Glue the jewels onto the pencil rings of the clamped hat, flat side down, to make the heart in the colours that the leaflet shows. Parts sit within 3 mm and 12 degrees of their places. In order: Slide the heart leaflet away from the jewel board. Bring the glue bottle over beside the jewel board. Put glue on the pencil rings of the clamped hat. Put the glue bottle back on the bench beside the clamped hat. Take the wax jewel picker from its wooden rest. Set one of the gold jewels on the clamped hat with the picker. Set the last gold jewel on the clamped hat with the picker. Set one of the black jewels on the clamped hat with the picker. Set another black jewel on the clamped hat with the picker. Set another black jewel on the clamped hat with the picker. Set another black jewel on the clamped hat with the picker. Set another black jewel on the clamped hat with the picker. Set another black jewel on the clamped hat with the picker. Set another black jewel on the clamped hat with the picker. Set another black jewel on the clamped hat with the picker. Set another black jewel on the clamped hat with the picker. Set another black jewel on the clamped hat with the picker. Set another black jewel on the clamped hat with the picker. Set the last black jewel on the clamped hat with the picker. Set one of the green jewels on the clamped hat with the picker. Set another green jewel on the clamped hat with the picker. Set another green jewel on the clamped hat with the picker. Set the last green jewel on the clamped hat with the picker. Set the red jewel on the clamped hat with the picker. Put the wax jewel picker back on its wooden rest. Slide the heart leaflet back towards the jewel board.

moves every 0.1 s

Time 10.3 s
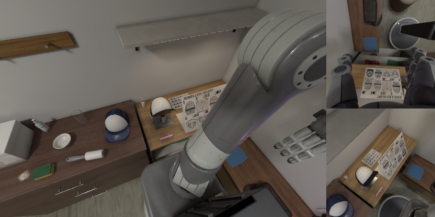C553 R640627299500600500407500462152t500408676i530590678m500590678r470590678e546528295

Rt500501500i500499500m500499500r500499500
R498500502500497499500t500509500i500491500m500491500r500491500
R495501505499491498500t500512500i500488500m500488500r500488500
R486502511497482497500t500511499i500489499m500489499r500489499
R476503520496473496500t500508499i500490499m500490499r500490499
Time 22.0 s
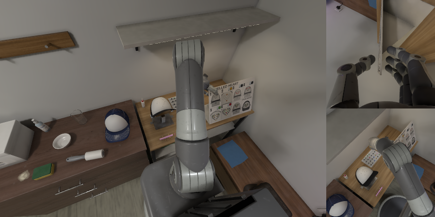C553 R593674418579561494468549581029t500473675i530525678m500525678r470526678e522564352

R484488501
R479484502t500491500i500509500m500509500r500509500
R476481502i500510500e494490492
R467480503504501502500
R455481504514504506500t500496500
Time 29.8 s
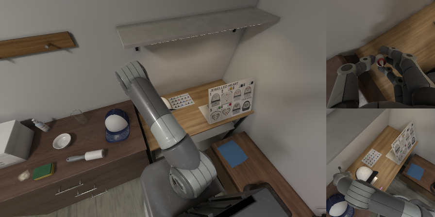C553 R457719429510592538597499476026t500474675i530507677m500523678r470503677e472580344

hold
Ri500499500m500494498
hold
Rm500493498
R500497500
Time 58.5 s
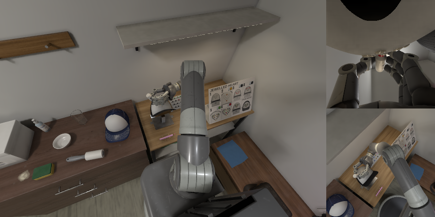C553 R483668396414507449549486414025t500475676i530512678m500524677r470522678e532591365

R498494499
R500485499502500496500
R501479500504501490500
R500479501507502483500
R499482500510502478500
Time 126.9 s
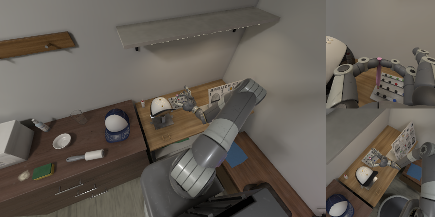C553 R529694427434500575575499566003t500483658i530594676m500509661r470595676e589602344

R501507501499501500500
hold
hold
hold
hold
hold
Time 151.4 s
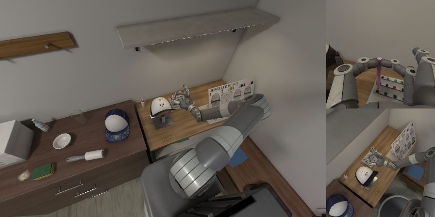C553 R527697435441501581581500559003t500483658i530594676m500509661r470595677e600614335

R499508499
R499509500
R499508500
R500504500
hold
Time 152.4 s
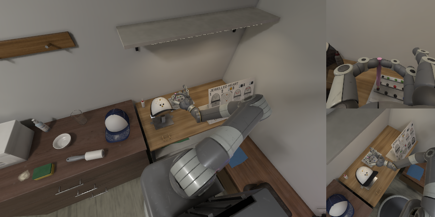C553 R527697435441501581581500559003t500483658i530594676m500509661r470595677e600614335

R500496500
hold
hold
hold
R499490497501499501500
R500477491501498502500
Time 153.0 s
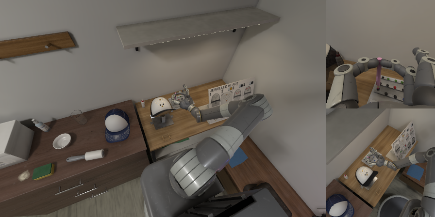C553 R526695434441500581581500559003t500483658i530594676m500509661r470595677e600613334

R504462482502496504500
R508452473504493507500
R510449466506488510500
R509450463508484513500
R504454460510480514500
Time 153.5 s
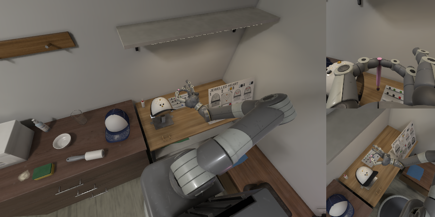C553 R530670419430485570570506572003t500483658i530594676m500509661r470595677e607600322

R497458459513478513500
R487465458513478512500
R478471460512479510500
R474481469510484507500
R476491479508489504500
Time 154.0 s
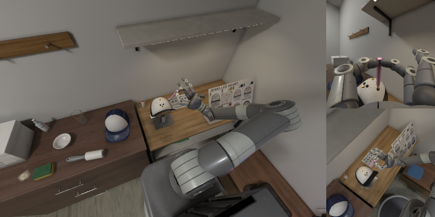C553 R522652397416460536540499592003t500483658i530594676m500509661r470595677e610603318

R483499488505493503500
R489503493503496502500
R495503497
hold
R500500500500499500500
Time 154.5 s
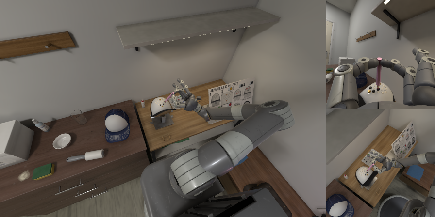C553 R517652393415456528533496594003t500483658i530594676m500509661r470595677e609607321

hold
hold
hold
hold
R498504501
R496508502500500499500
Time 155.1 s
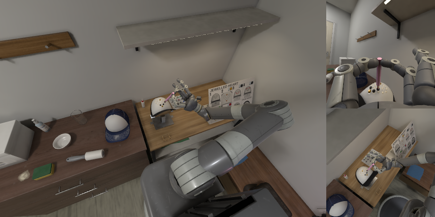C553 R516653394415456527533496594003t500483658i530594676m500509661r470595677e609607321

R496507502
R498504501
R499502500
hold
hold
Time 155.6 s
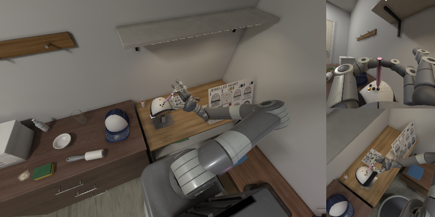C553 R515655394414456527532496594003t500483658i530594676m500509661r470595677e608609323

R501498500
R503495499499501500500
R506490501498502500500
R510489505496504500500
R515496518492508499500
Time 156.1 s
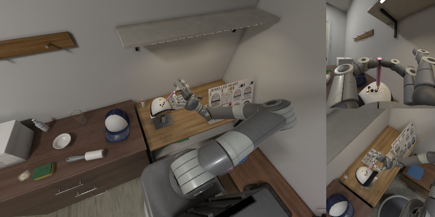C553 R519651396416458534537500593003t500483658i530594676m500509661r470595677e609604320

R517507529488513498500
R516516535486519496500
R513522536486522494500
R510527534487524491500
R508531533488525489500
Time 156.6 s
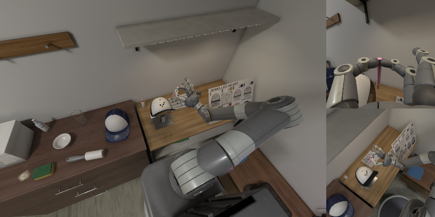C553 R527662416432479571569514571003t500483658i530594676m500509661r470595677e608599319

R507536532490526488500
R507540531492525488500
R508546531493523488500
R509549530495521489500e490532524
R508544524497516492500e489533523
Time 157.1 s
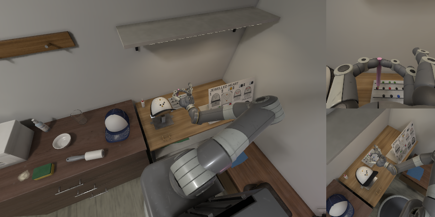C553 R532686433464499593593504536003t500483658i530594676m500509661r470595677e605608328

R506536517498511494500
R504526510499507496500
R501518505500504498500
R500508502
hold
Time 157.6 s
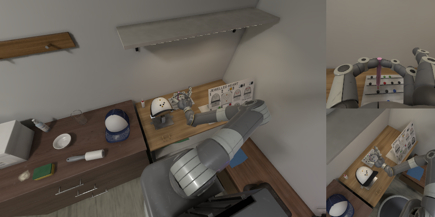C553 R534697437473501596596500527003t500483658i530594676m500509661r470595677e602620333

R500500500499501500500
hold
R500500500
hold
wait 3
R501502500
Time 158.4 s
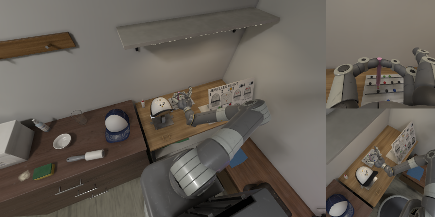C553 R534697437473501596596500527003t500483658i530594676m500509661r470595677e602620333

R501504499
R501505499
R500505500
R500506500
R500506500
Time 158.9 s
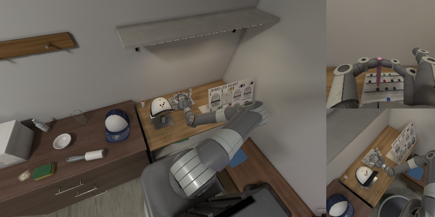C553 R534700437473501596596500527003t500483658i530594676m500509661r470595677e602622333

R500504500
hold
R500497500
R500494500
R500492500
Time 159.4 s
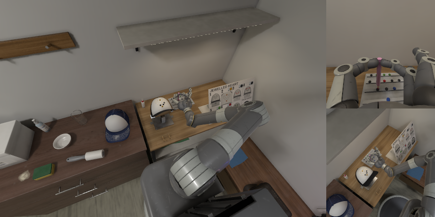C553 R534699437473502596596500527003t500483658i530594676m500509661r470595677e602622333

R500492499
R500494500
R500496500
hold
hold
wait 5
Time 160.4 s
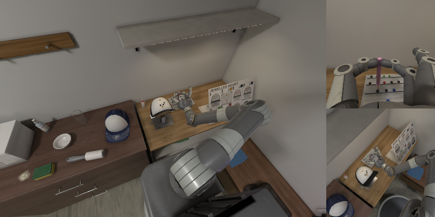C553 R534697437473501596596500527003t500483658i530594676m500509661r470595677e602620332

hold
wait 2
R500504500
R499509501
R499510501
R500507500
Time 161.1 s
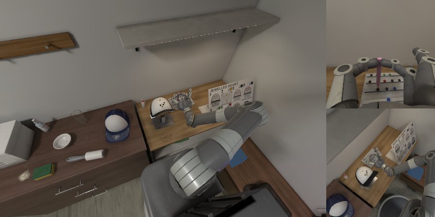C553 R534700437473501596596500527003t500483658i530594676m500509661r470595677e602622333

R500503499
hold
R500498500
R500494500
R500492500
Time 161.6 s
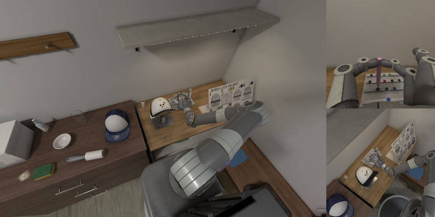C553 R534699437473501596596500527003t500483658i530594676m500509661r470595677e602622333

R500492500
R500494500
R500496500
hold
hold
hold
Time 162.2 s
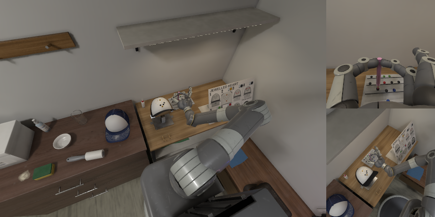C553 R534697437473502596596500527003t500483658i530594676m500509661r470595677e602620332

R498486498501498499500
R495470496502496498500
R489454490504494496500e500458494
R482446483506491493500
R476445477507487491500
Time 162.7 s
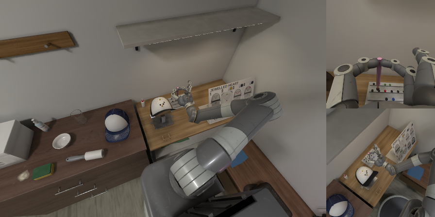C553 R529678433465498594593492535003t500483658i530594676m500509661r470595677e602602329

R472448472508483490500
R469454467509479488500
R467460463509477487500
R465466459508475488500e479449490
R464470456506473489500
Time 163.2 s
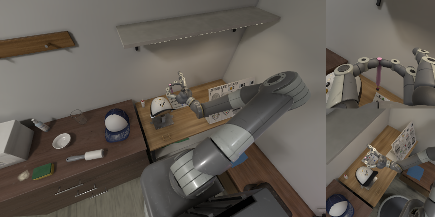C553 R512654414432497573570466563003t500483658i530594676m500509661r470595677e595573323

R463476453505474491500
R463482451503475493500
R463489452502478495500
R464496455501482496500
R472503467500488498500
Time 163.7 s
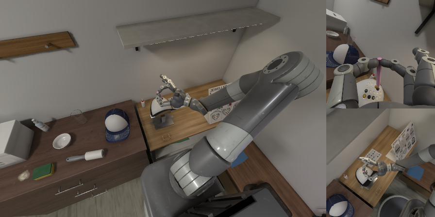C553 R491646387409504541535455583003t500483658i530594676m500509661r470595677e584557319

R482509480500493500500
R492512492
R497512498500498500500
R499508500
hold
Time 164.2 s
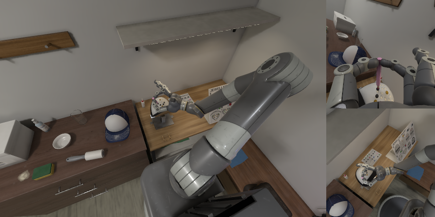C553 R486651382406505534529455585003t500483658i530594676m500509661r470595677e584561324

hold
hold
hold
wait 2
R501504502
R502508504
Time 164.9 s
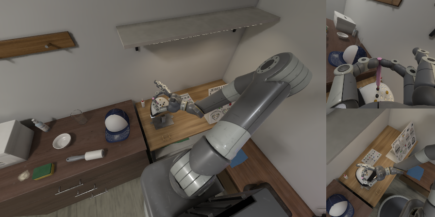C553 R486652382406505534529455585003t500483658i530594676m500509661r470595677e584562324

R502508504
R501505503
hold
hold
hold
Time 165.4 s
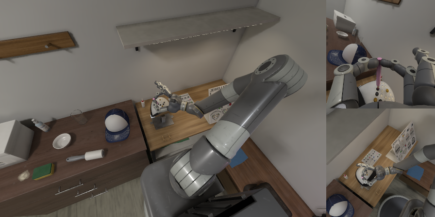C553 R487654384406505534529455585003t500483658i530594676m500509661r470595677e585564326

R500498499
R500495499500501500500
R502489503498503499500
R506485510496505498500
R514485525493509497500
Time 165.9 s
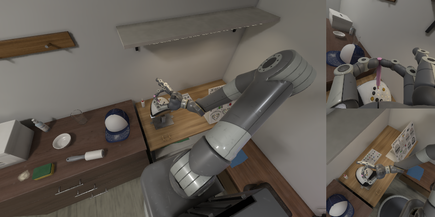C553 R489649387409509539533458585003t500483658i530594676m500509661r470595677e583559322

R522487540490513497500
R526495549489517497500
R525506551490521498500
R524517551491524501500
R524525548493525504500
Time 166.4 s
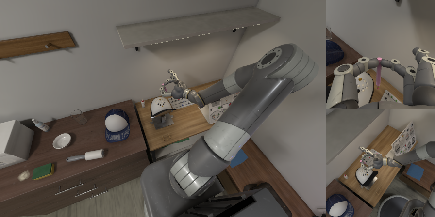C553 R503652415428520567562474574003t500483658i530594676m500509661r470595677e579554321

R524532543496524507500
R525538539498523509500e517546532
R525544535500522511500e507551539
R525548532502519512500e498555543
R522550527503515512500e503562535
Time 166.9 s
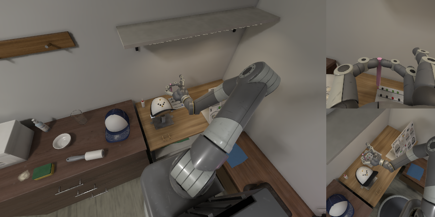C553 R517674435454509588588490547003t500483658i530594676m500509661r470595677e584578338

R519549523503512511500e510566524
R516545517502509509500e512564514
R511541511502507506500e508554509
R506533506501504503500
R502523502
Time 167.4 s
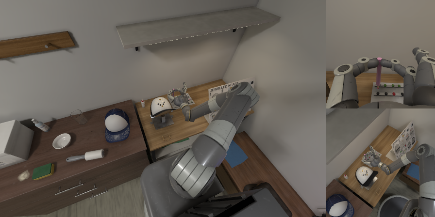C553 R524694443464501593593500536003t500483658i530594676m500509661r470595677e588608346

R501512500
hold
hold
R499500500
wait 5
R500504500
